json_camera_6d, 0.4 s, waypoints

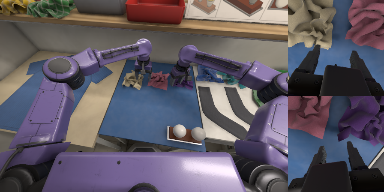R 210 -89 638, 0 54 84, 94 -28 18, 51. L -4 -121 644, 0 54 84, 98 17 -11, 73. Base. Head 0 57. Camera 564, 0 -54 -84
{"right": {"position": [0.210, -0.089, 0.638], "rotation": [-0.337, -0.795, 0.505, 0.942, -0.284, 0.181], "gripper": 0.051}, "left": {"position": [-0.004, -0.121, 0.644], "rotation": [0.198, -0.824, 0.531, 0.980, 0.166, -0.107], "gripper": 0.073}, "base": [0.000, 0.000, 0.000], "head": [0.000, 1.001]}

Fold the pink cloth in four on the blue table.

{"right": {"position": [0.194, -0.089, 0.647], "rotation": [-0.589, -0.681, 0.436, 0.808, -0.496, 0.317], "gripper": 0.043}, "left": {"position": [-0.004, -0.121, 0.644], "rotation": [0.198, -0.824, 0.531, 0.980, 0.166, -0.107], "gripper": 0.073}, "base": [0.000, 0.000, 0.001], "head": [0.002, 1.002]}
